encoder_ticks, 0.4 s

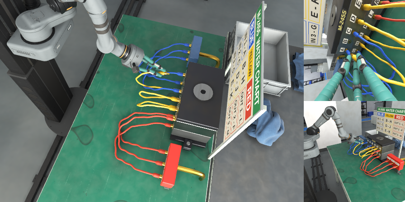R joints -53 84 44 124 -33 -54 -124, 655 13 182, 80 15 -58, -14 -90 -42, 21. Torso joints 833. Base. Camera 717 -647 1081, -6 48 -88, 97 23 6
1440,3004,2546,3461,1667,1436,634,21,833,0,0,2048

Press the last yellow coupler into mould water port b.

1388,2964,2604,3367,1866,1508,589,10,833,0,0,2048
